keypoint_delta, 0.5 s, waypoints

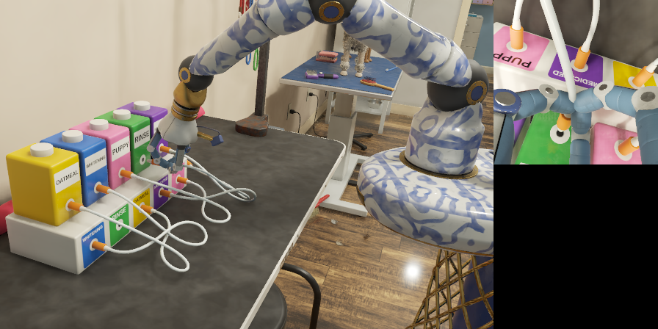R -157 468 1021, -27 95 17, -57 -2 -82, 0, tips 0 -7 133, 8 2 131, -1 6 131. Base. Camera 582, 3 40 92, 100 -7 0

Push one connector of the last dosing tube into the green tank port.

R501501500499500501499500501t500512491i486495490m511488489 B500500500
